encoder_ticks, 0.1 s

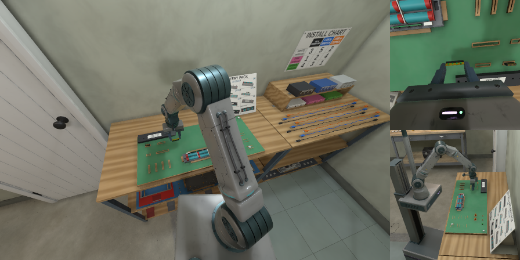R joints -28 35 4 104 -3 41 19, 497 261 88, 0 0 -100, -25 97 0, 44. Torso joints 551. Base. Camera 2 149 720, 66 -1 -75, -2 -100 0
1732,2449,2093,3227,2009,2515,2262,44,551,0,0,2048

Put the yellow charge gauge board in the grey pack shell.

1793,2403,2093,3307,2010,2484,2204,34,551,0,0,2048
